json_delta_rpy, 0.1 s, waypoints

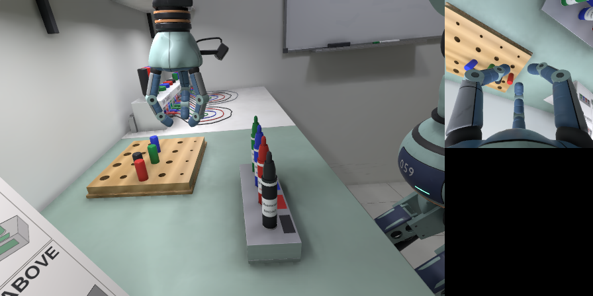R 577 77 152, 7 -1 -100, 4 100 -1, 36, tips 0 -26 146, 23 13 147, -22 13 147. Base. Camera 475 514 277, 6 -91 -41, -100 -3 -9

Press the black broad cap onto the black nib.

{"arm": {"position": {"x": 83.1, "y": -16.4, "z": -41.0}, "rotation": {"roll": -1.5, "pitch": -2.9, "yaw": 14.9}, "thumb": {"thumb_x": 0.0, "thumb_y": 0.2, "thumb_z": 0.0}, "index": {"index_x": -0.6, "index_y": 0.5, "index_z": -0.9}, "middle": {"middle_x": -0.7, "middle_y": 0.0, "middle_z": -0.9}}, "base": {"forward": 0.4, "left": 0.0, "turn_left": 0.0}}
